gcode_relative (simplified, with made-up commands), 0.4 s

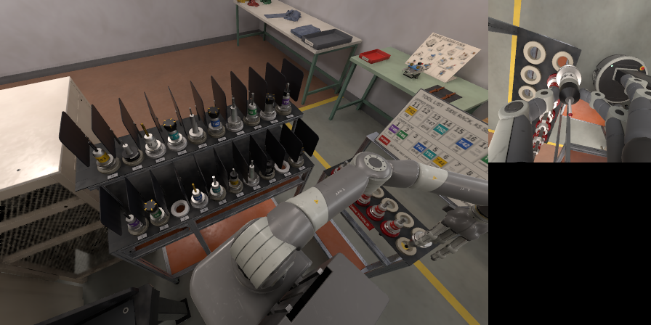R -290 -631 1070, 1 0 -100, -2 100 0, 29, tips 0 -27 175, 30 95 176, 0 25 178, -30 94 176. Base. Head -40 52. Camera -4 106 1845, 47 -40 -79, -64 -77 0

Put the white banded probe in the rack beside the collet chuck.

G91 G1 X59.7 Y46.2 Z21.7 A-0.1 B0.6 C11.6 S14.0
